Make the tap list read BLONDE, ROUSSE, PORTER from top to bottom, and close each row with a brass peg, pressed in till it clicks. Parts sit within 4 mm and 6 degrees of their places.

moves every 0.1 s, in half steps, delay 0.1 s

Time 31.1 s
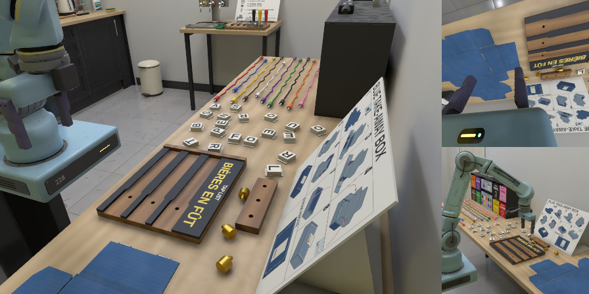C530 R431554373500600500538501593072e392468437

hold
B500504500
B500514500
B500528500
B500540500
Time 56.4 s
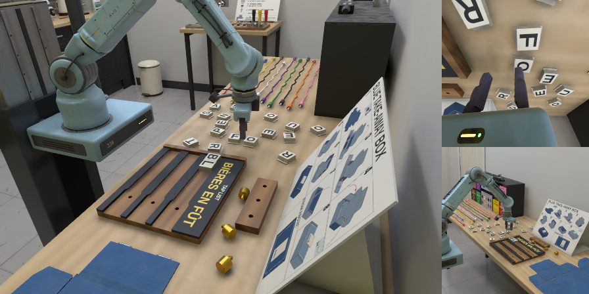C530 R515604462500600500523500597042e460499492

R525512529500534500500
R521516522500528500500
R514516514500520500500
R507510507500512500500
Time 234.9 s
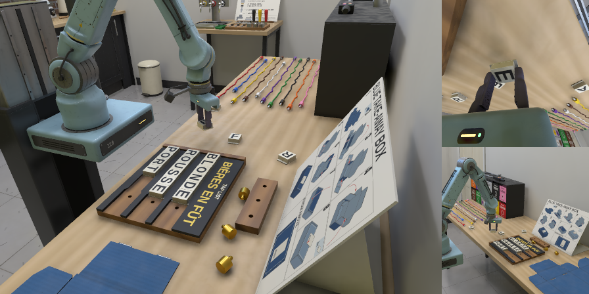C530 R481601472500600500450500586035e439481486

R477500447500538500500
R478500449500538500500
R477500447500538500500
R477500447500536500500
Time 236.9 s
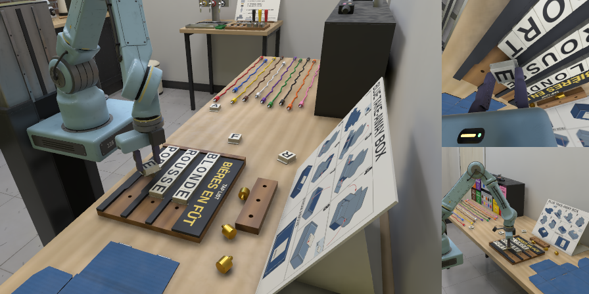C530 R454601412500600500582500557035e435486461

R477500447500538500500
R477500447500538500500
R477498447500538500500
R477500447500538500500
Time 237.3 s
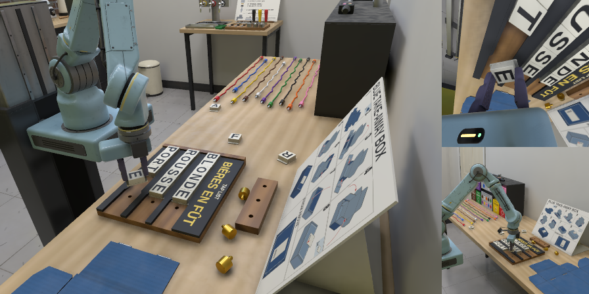C530 R449601402500600500594500534035e436489457

R477500447500538500500
R477502447500538500500
R476502446500538500500
R476504446500538500500
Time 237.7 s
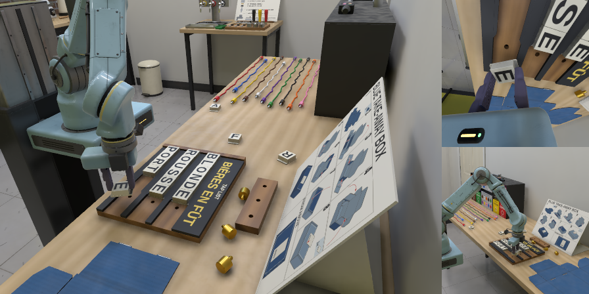C530 R443601389500600500600500502035e437495450

R477506447500538500500
R478510449500538500500
R480514453500536500500
R485518464500528500500
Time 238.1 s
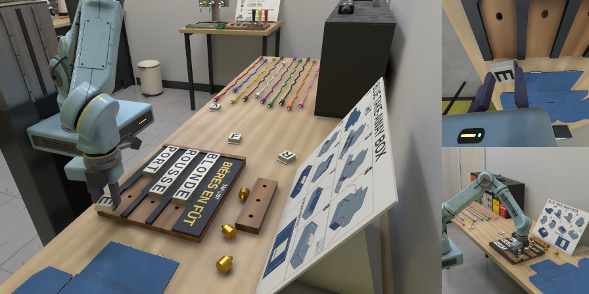C530 R438603378500600500596500474035e438501442

R491522479500520500500
R496516490499514501500
R500506497
R500502500
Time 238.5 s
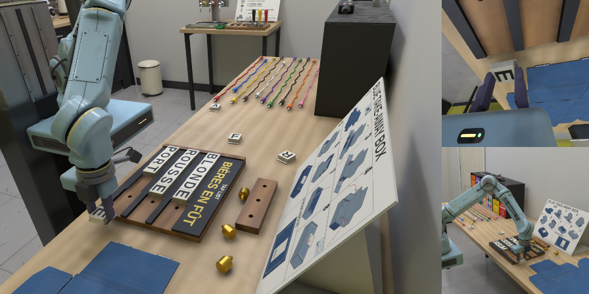C530 R437607375500600500593500463035e440504440

hold
hold
hold
hold
R500506506499502499500
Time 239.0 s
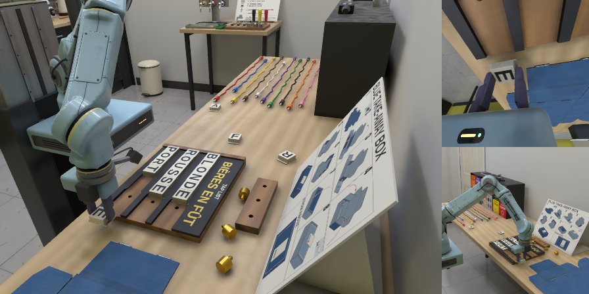C530 R437607375500600500593500463035e440505440

R501514513499504499500
R507512524
R515506538
R524506557
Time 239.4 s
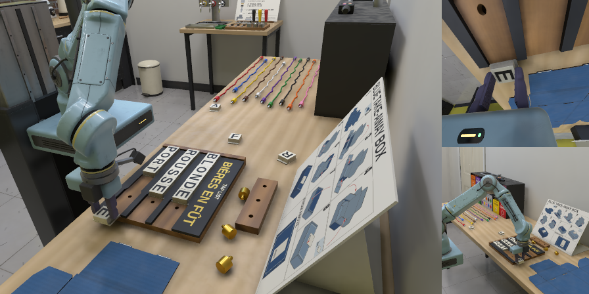C530 R439609380500600499592499462035e441503443

R530508574e524484549
R535506586
R539506596
R538506594
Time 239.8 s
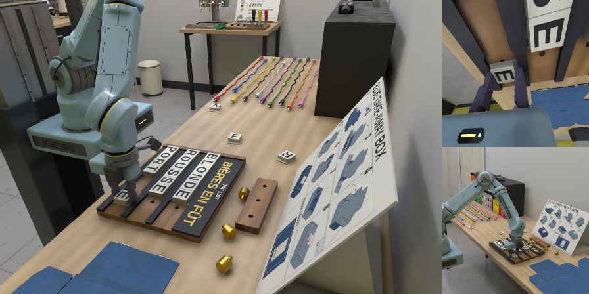C530 R445610395500600499592500462035e445500451

R535504586
R524504560
R512504533
R504504513
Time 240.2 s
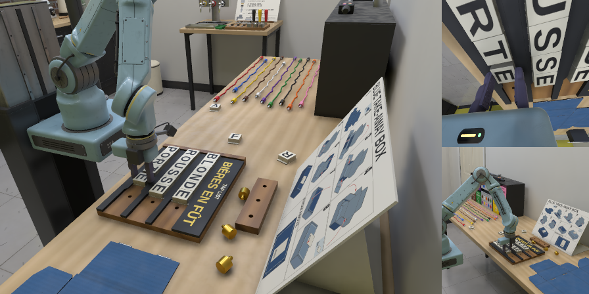C530 R451610411500600499592500462035e448495464

R501502504500500500510
R501502501500500500507
hold
hold
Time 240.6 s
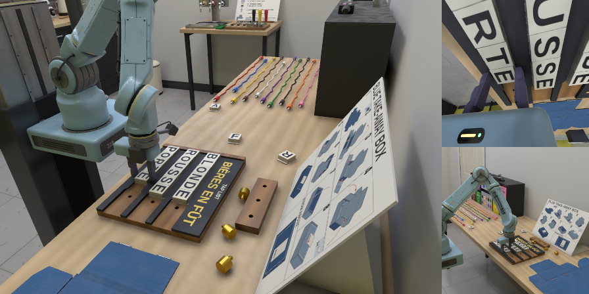C530 R452610412500600499593500462042e448495464

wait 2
R506484500500498500500
R520470503500492500500
R553470515500482500500
R584480527500472500500
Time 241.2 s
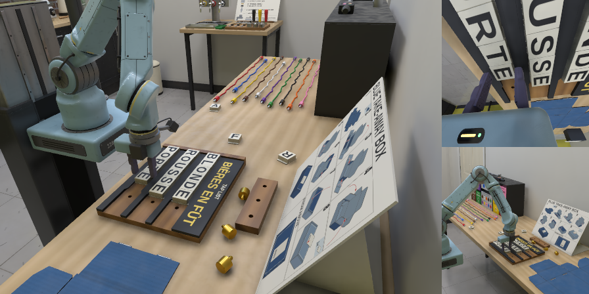C530 R455606412500600499594500466042e448493468

R596490533500468500500
R597496534500468500500
R600498535500468500500
R597500534500466500500
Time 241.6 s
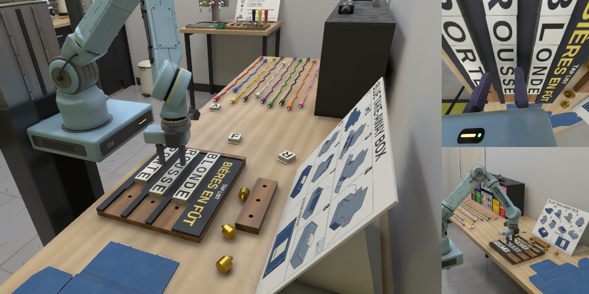C530 R473603418500600499599500486042e452495474

R596500533500466500500
R596500533500468500500
R597500534501468499500
R598500533501468499500
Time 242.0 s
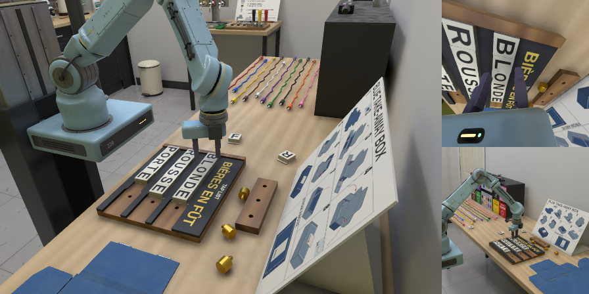C530 R495603426500600499599500512042e459501479

R598500533500468500500
R600502535500468500500e536546515
R597502534500468500500
R596502533500468500500
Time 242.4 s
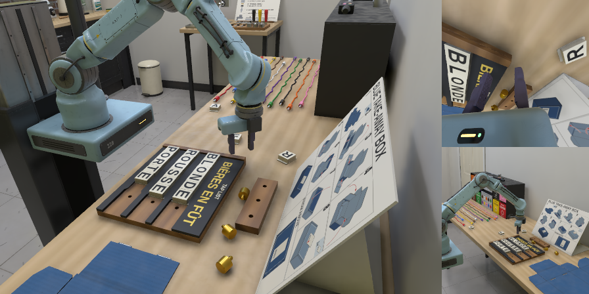C530 R519604434500600500592500538042e468512482

R596504533501468499500
R588508531500470497500
R570516524499474499500
R552520519500480500500
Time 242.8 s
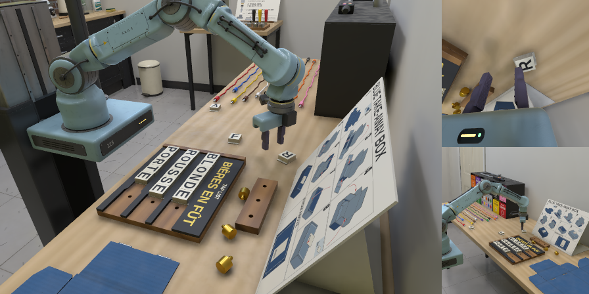C530 R539605441500600500581500559042e475526481

R527516508501488499500
R510510502
hold
R501502499500500500500
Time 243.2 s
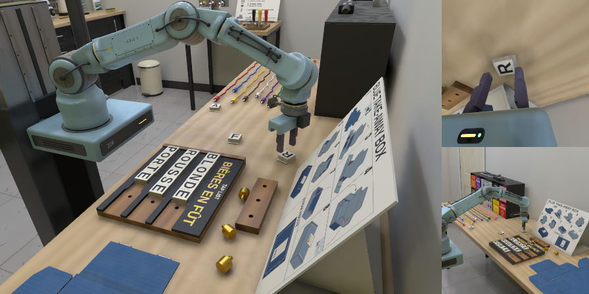C530 R544608442500600500576500565042e476530480

hold
hold
hold
R501514496
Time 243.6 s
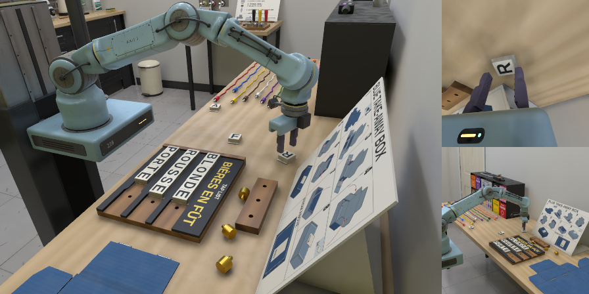C530 R545608442500600500576500565042e476531480

R503528494
R503530494
R501520499
R500510500
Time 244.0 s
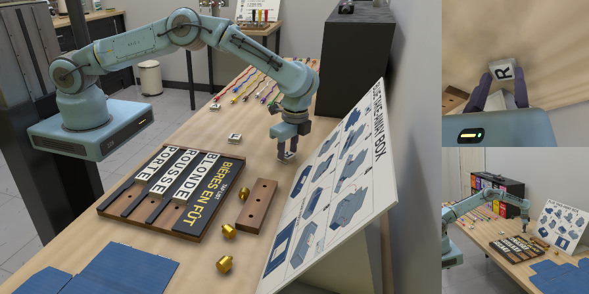C530 R545613441500600500576500565042e477534479

hold
R500500500
R500500500500500500460
R500500500500500500460
R500500500500500500460
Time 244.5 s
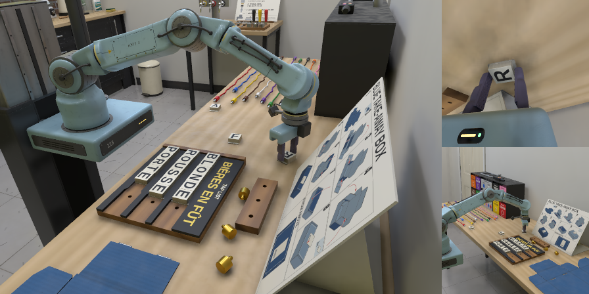C530 R545614441500600500576500565037e477534478

hold
hold
hold
hold
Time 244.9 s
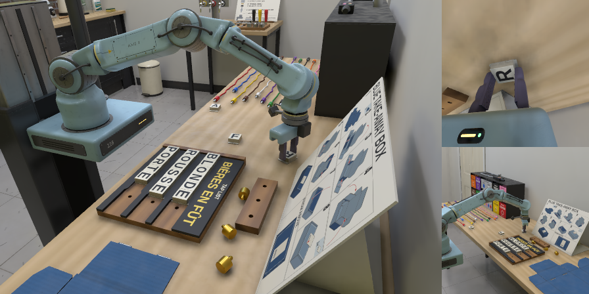C530 R545614441500600500576500565035e477535478

hold
R500480500
R496460499500496500500
R475450488500482500500
R454452475500468500500
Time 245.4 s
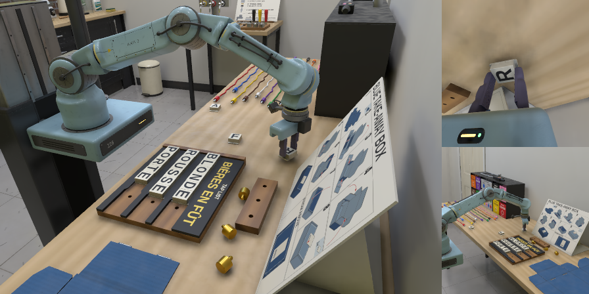C530 R544608441500600500574500567035e475529478

R437462463500464500500
R429480460500464500500
R426492460499464501500
R424496459499462501500
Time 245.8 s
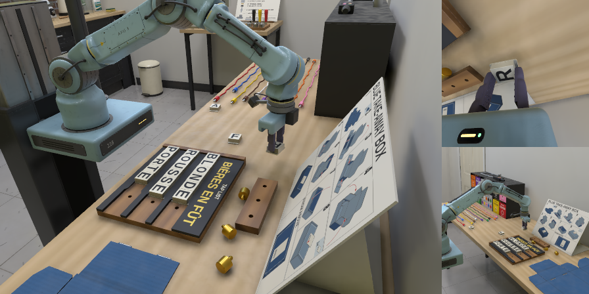C530 R532602434500600500556499583035e469517475

R426498460500464500500
R426500457500464500500
R426500457500464500500
R424500459500464500500
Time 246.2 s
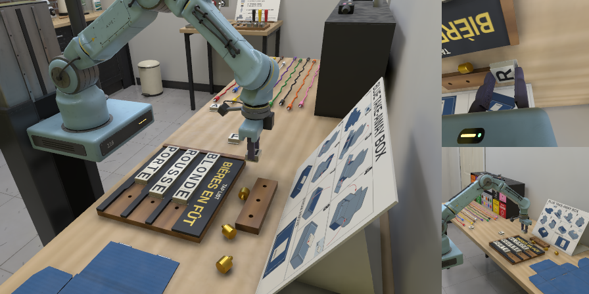C530 R516601425500600500531500595035e461507469

R424498459500464500500e461470471
R424498459500462500500
R427500459500464503500
R424500459501464501500
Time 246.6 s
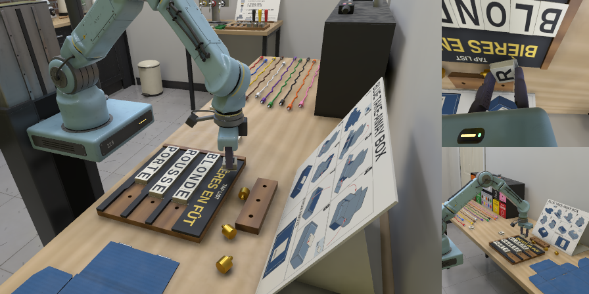C530 R497601415500600500500500600035e449499459

R426500457500464500500
R424500459500464500500
R426500460500464500500
R427500459500464500500
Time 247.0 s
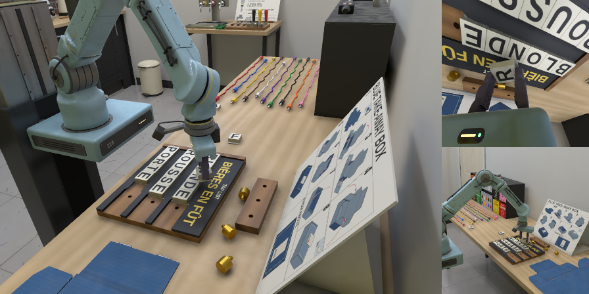C530 R482601408500600500475500597035e441496453

R426500457500464500500
R424500459500464500500
R426500460500464500500
R427500459500462500500
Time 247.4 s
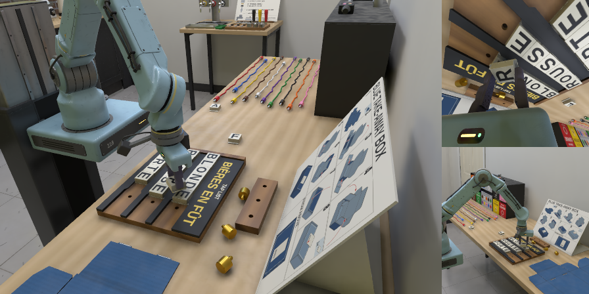C530 R464601398500600500447500585035e427492443

R426500457500464500500
R424500459500464500500
R424502459500464500500
R427504459500464500500
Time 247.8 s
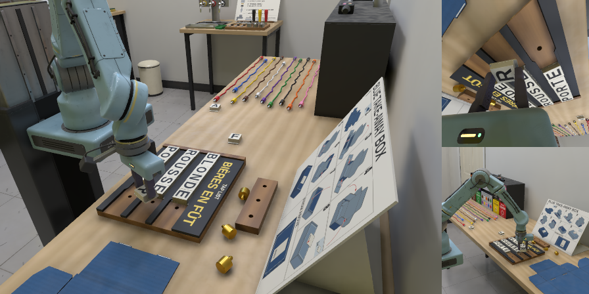C530 R447601389500600500425500566035e415492436

R429508460500464500500
R431512463500466500500
R447520471500472500500
R466524480500480500500
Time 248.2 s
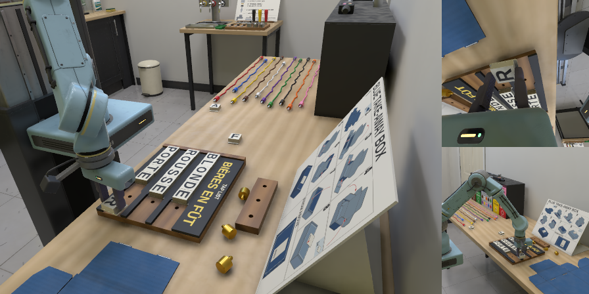C530 R434603381500600500412500547035e407493431

R485518490500488500500
R493510496500494500500
hold
hold
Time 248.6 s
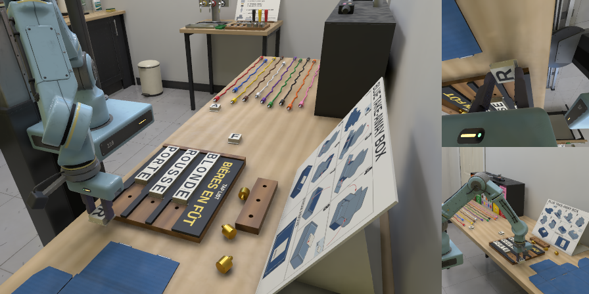C530 R429607378500600500407500537035e404495428

R501500501
hold
hold
hold
R503506506
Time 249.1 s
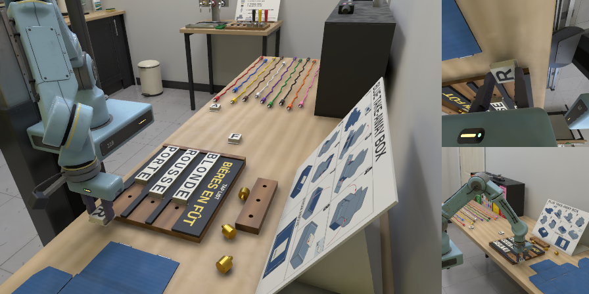C530 R429607379500600500407500537035e404495428

R505512511500502500500
R511512526
R515506538
R523506558
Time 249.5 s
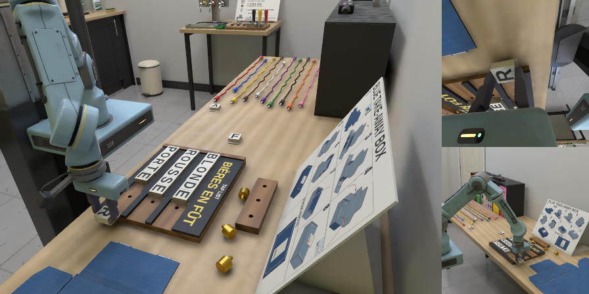C530 R431609383500600500407500538035e405495428

R528508570
R528506570
R527506566
R524506563
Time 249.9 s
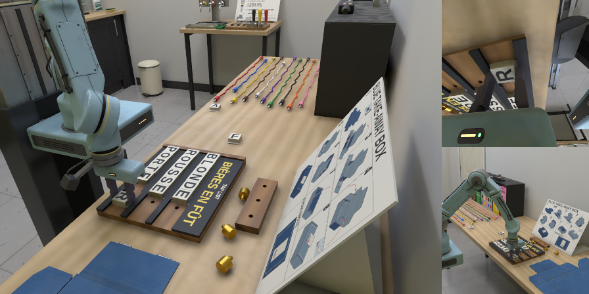C530 R437609398500600500407500538035e411490435

R523506556
R515506538
R508506520e517498512
R503504509
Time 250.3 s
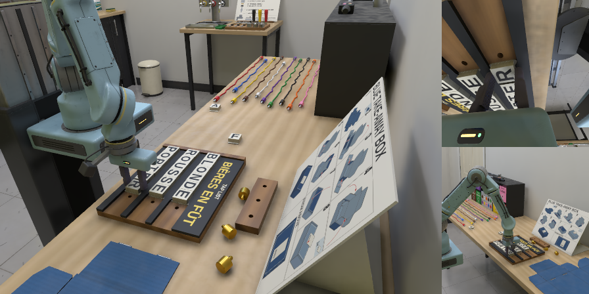C530 R441609407500600500407500538035e415488440

R501502504500500500510
R500502500500500500507
hold
hold
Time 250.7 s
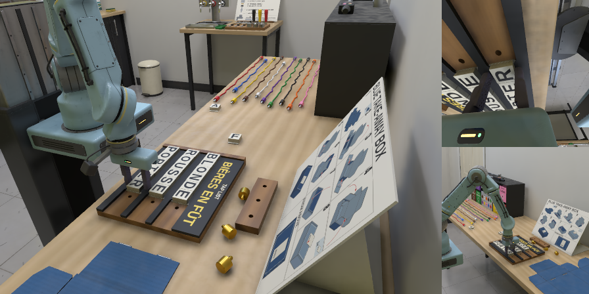C530 R441610407500600500407500538042e415488440

R500500500
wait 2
R500488500
R499474501
R497458500
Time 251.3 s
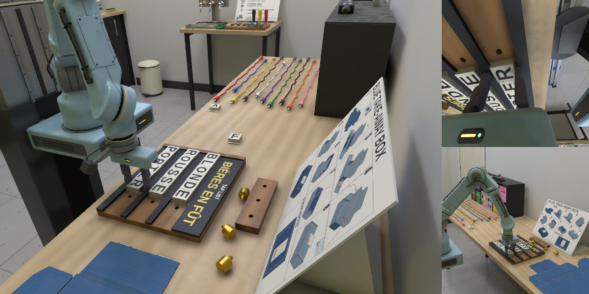C530 R441608407500600500407500538042e415488441

R497452500
R499462501
R499476501
R499488499
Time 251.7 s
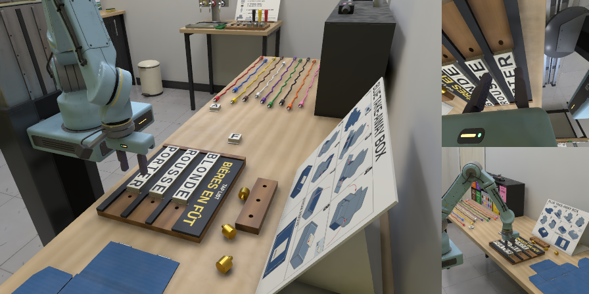C530 R440599408500600500407500538042e411483446

R499496499
hold
hold
B500499500
B500492500
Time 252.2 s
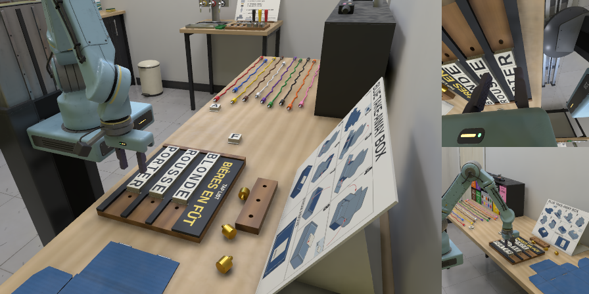C530 R440598407500600500407500538042e410482447

B500479500
B500465500
B500454500
B500446500
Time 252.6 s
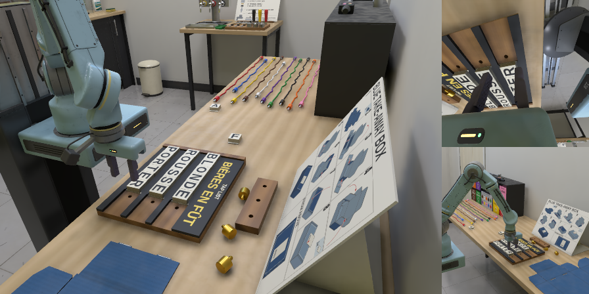C530 R435598395500600500407500538042e405482434

B500443500
B500444499
R501500501 B500449499
B500459500
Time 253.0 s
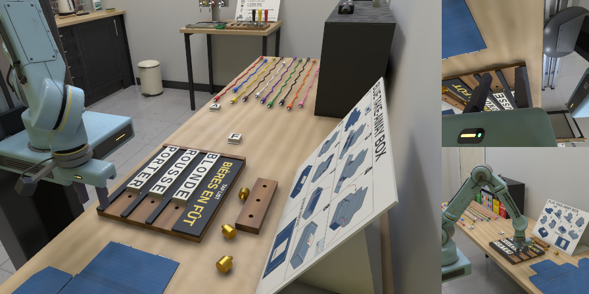C530 R426598372500600500408500538042e396482411

B500471500
B500485500
hold
hold
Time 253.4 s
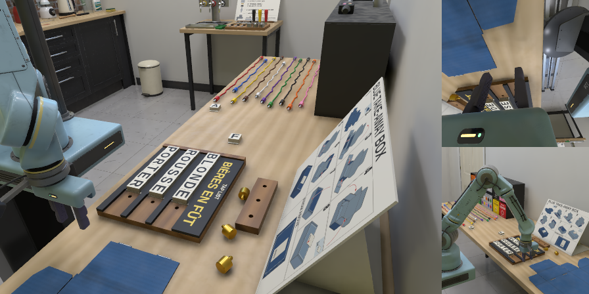C530 R422599364500600500408500538042e393482404

hold
hold
hold
R503500500500500500488
R521502496504502499500
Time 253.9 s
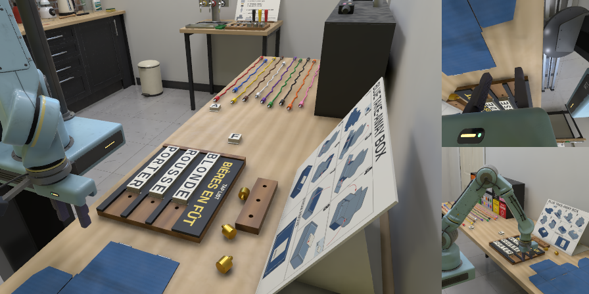C530 R423598365500600500408500538042e393482404

R544502491509506497500
R571506484511510495500
R594506482514512492500
R607506478519512490500
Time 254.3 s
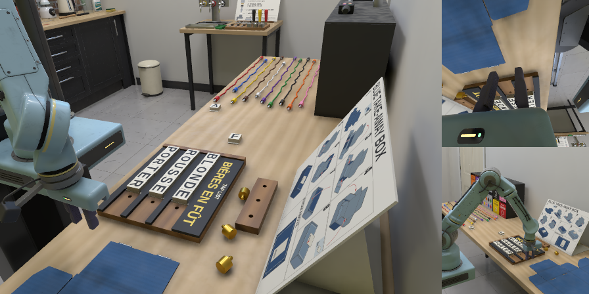C530 R434599362503600507410500543030e398488398

R608506480519514490500
R607508478517514489500
R608506480517512489500
R607506478517512489500
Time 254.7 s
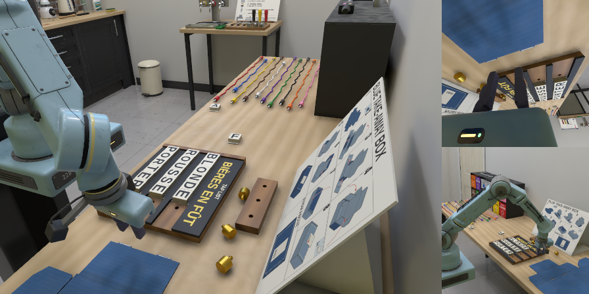C530 R458601357512597519415500552030e407501389

R607506478517514489500
R604508478516514488500
R599510479514512489500
R581510483512510489500
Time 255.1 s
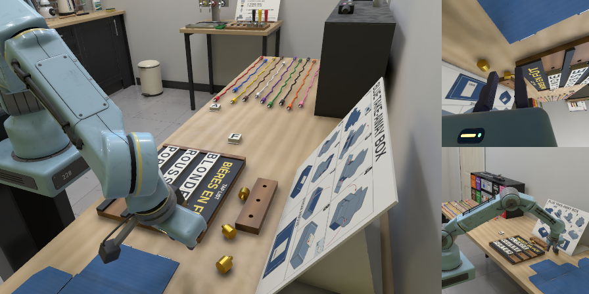C530 R479602353521593529419500559030e414513384

R561512489509508492500
R533510491504506496500
R516508496
hold
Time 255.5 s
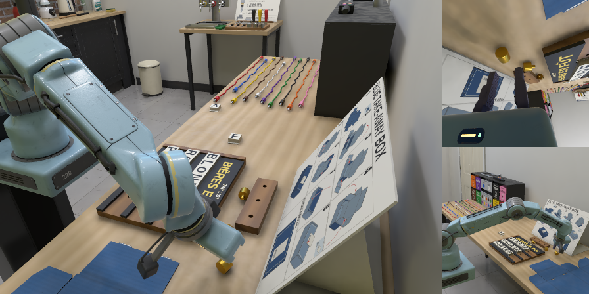C530 R492604350528590534423500564030e422526381

hold
R499500499501500499500
hold
hold
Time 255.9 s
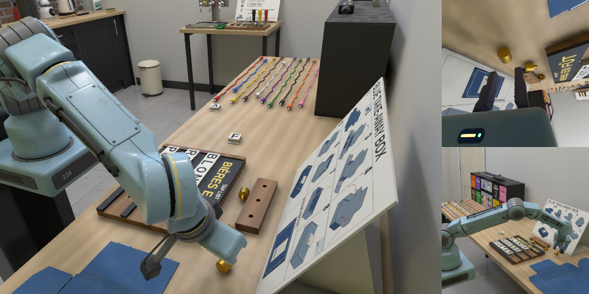C530 R493604350528590534423500564030e421526381

hold
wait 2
R500500503
R501500504
hold
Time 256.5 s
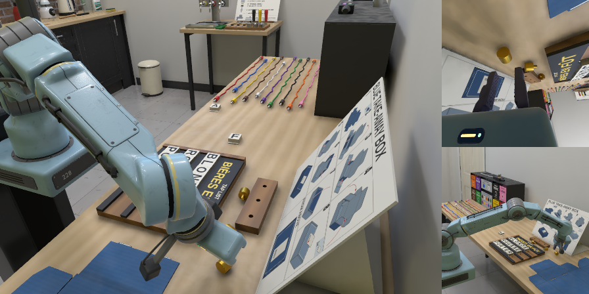C530 R493604350528590534423500564030e421526381

hold
hold
R499520496500504500500
R497540491500508500500
R496544493
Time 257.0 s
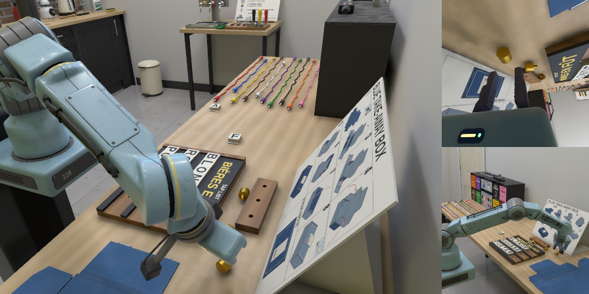C530 R493607350529590534425500566030e421528380

R499534499
R500522500
R501512499
hold
